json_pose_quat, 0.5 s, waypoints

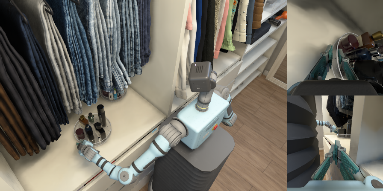R 243 -103 37, 30 95 12, 95 -30 0, 0. L 500 487 53, 80 -12 -59, 28 -79 54, 16. Camera -326 766 1377, 48 -47 -74, -69 -72 2
{"right": {"position": [0.243, -0.103, 0.037], "rotation": [0.442, -0.533, -0.393, -0.605], "gripper": 0.000}, "left": {"position": [0.500, 0.487, 0.053], "rotation": [0.193, 0.853, 0.256, 0.412], "gripper": 0.016}}

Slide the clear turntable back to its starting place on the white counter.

{"right": {"position": [0.244, -0.102, 0.037], "rotation": [0.442, -0.534, -0.393, -0.604]}, "left": {"position": [0.507, 0.486, 0.049], "rotation": [0.185, 0.833, 0.305, 0.423], "gripper": 0.000}}
